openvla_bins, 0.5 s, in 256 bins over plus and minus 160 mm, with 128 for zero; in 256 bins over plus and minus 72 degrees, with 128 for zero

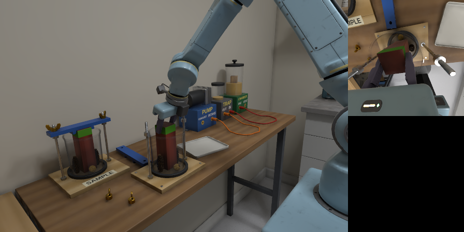R -13 30 778, -21 84 50, 67 -24 70, 46. Base. Camera 406, -4 -96 -28

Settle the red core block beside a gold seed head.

129 111 121 128 131 129 134 128 128 128
